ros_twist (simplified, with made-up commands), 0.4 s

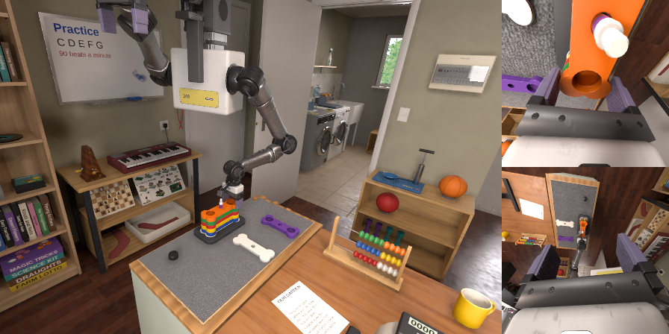R 569 100 818, 0 0 -100, 0 -100 0, 94. L 147 216 121, 0 0 -100, -31 -95 0, 75. Base. Camera 1116 670 763, -86 -33 -39, -38 92 6

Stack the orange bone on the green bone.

right_twist: {linear: {x: 0.000, y: 0.000, z: 0.000}, angular: {x: 0.00, y: 0.00, z: 0.00}}
right_gripper: {position: 0.094}
left_twist: {linear: {x: 0.000, y: 0.000, z: 0.001}, angular: {x: 0.00, y: 0.01, z: 0.00}}
left_gripper: {position: 0.090}
cmd_vel: {linear: {x: 0.000, y: 0.000}, angular: {z: 0.000}}
